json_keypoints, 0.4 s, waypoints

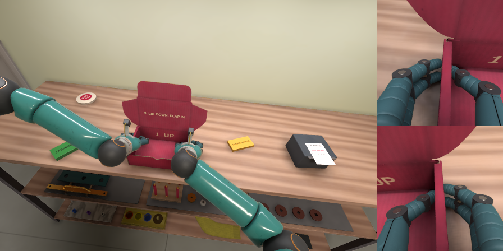R 616 -122 27, 78 10 -62, 15 -99 2, 6, tips 0 -12 145, 12 11 146, -12 11 146. L 585 92 28, 76 19 -62, 21 -98 -3, 7, tips 0 19 145, 12 -5 145, -12 -4 146. Base. Camera 169 -205 578, 70 15 -70, 26 -96 6
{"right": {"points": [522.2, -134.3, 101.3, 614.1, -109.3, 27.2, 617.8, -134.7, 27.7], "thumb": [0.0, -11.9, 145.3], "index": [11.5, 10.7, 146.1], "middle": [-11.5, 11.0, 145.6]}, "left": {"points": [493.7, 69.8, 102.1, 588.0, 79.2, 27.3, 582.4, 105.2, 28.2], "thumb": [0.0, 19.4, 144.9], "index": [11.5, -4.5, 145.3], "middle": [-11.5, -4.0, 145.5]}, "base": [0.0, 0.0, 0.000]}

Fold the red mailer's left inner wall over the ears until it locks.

{"right": {"points": [521.3, -131.5, 87.1, 615.5, -110.3, 15.1, 618.3, -130.6, 15.7], "thumb": [0.0, -5.9, 142.3], "index": [11.5, 6.7, 144.0], "middle": [-11.5, 7.0, 144.6]}, "left": {"points": [491.8, 67.5, 85.6, 586.9, 82.0, 13.1, 582.4, 101.5, 13.9], "thumb": [0.0, 15.5, 143.8], "index": [11.5, -1.4, 144.3], "middle": [-11.5, 0.8, 143.7]}, "base": [-0.2, 0.4, -0.001]}
